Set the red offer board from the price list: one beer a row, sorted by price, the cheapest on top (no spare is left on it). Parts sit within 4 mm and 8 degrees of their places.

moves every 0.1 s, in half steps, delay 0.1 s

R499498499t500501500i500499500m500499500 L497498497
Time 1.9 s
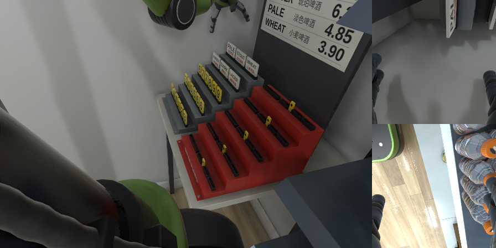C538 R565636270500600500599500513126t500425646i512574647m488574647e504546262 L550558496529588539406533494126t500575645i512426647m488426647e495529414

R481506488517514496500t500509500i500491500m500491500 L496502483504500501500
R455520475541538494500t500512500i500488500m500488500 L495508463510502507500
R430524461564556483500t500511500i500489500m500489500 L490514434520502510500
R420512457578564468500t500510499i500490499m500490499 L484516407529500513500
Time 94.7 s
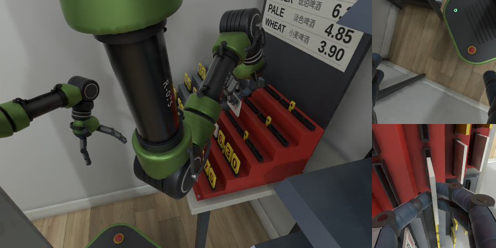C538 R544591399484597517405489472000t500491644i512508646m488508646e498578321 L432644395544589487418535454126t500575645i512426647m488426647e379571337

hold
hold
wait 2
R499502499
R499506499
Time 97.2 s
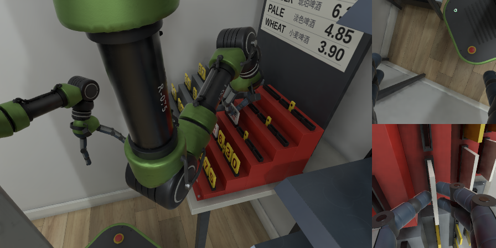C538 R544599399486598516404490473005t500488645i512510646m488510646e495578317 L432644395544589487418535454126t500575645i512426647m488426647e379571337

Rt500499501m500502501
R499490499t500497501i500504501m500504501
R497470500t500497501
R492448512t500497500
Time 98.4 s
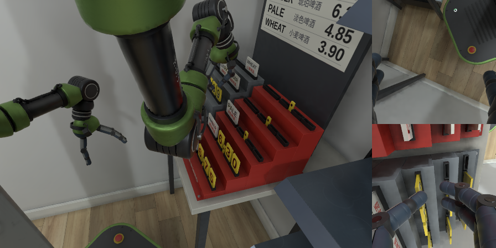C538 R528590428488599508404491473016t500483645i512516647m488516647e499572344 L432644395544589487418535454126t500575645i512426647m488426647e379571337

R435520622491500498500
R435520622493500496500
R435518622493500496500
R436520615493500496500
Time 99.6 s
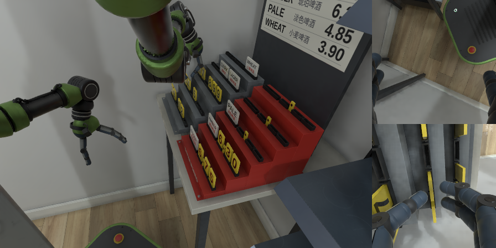C538 R508602466492600498404492474016t500483645i512516647m488516647e492551376 L432644395544589487418535454126t500575645i512426647m488426647e379571337

hold
R501516499
R501534499i500499500
R503542497t500504499i500496499m500497499
R503536497t500502500i500498500m500498500
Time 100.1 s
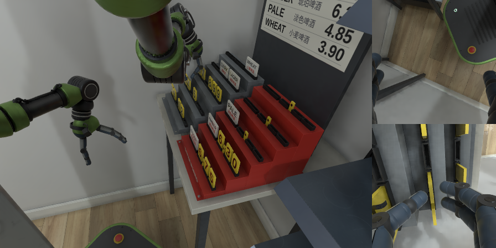C538 R508604466492600498404492474016t500483645i512516647m488516647e492551376 L432644395544589487418535454126t500575645i512426647m488426647e379571337

R503522497t500505499i500496499m500496499
Rt500499500i500500501m500501500
R501502499t500499500i500501500m500500501
Rt500502501i500497500m500497501
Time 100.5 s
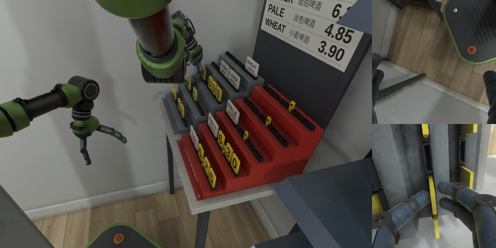C538 R508609466492600498404492474009t500487645i512513646m488513646e493551376 L432644395544589487418535454126t500575645i512426647m488426647e379571337

Ri500495500
Rt500504501m500494500
Rt500505500i500495500m500494500
Rt500505500i500495500m500494500
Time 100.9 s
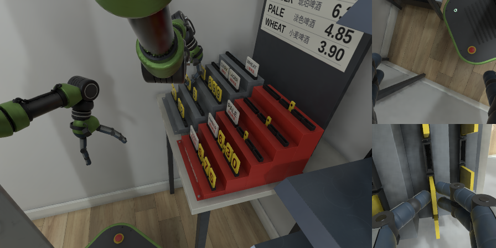C538 R508609466492600498404492474005t500488646i512510647m488511647e493551376 L432644395544589487418535454126t500575645i512426647m488426647e379571337

Rt500503499i500498499m500497499
Rt500508496i500494497m500494497
Rt500514492i500490494m500490494
R500496497t500515492i500488494m500489494
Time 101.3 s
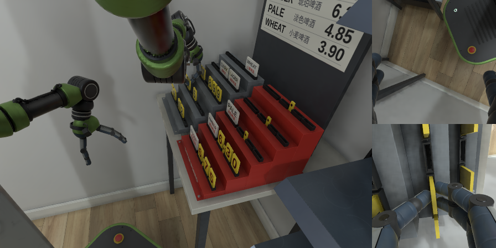C538 R508609466492600498404492474001t500490646i512508647m488508647e493551376 L432644395544589487418535454126t500575645i512426647m488426647e379571337

R500478497m500488495
R503454494i500488495m500488495
R509426481
R518412459
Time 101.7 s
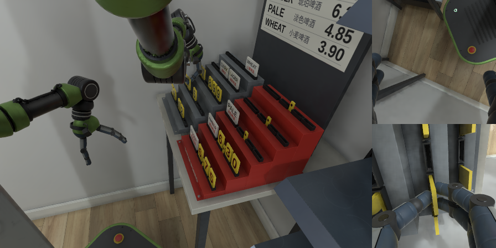C538 R508606466492600498404492474000t500491645i512508646m488508647e493551376 L432644395544589487418535454126t500575645i512426647m488426647e379571337

R532420429
R545438403
R554458384
R557466374
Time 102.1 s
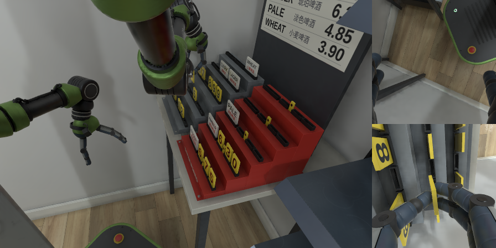C538 R513594457492600499404492474000t500491645i512508646m488508647e494557369 L432644395545589487418535454126t500575645i512426647m488426647e379571337

R557470374497498503500
R557472374
R557472374
R557472374
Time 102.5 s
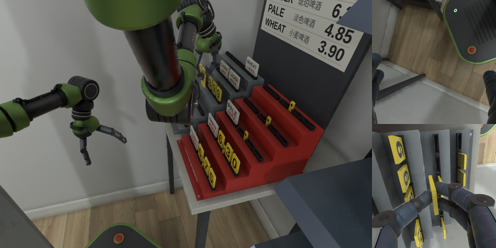C538 R522588437491600498404491473000t500491645i512508646m488508647e498566355 L432644395545589487418535454126t500575645i512426647m488426647e379571337

R557472374
R557472374
R557472374
R557472374
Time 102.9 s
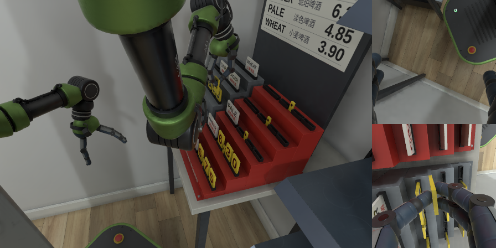C538 R532583416491600498404490473000t500491645i512508646m488508647e500572342 L432644395544589487418535454126t500575645i512426647m488426647e379571337

R557472374499500501500
R556476375
R552496386
R546524399497500500500
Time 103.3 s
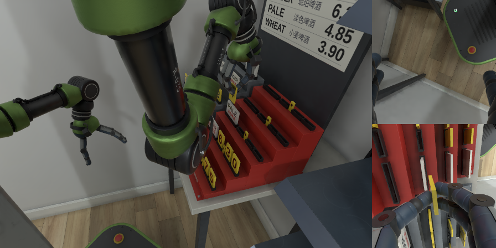C538 R542579395490599498404490473000t500491645i512508646m488508647e501575331 L432644395544589487418535454126t500575645i512426647m488426647e379571337

R529556432
R515576462
R504574487
R498562496
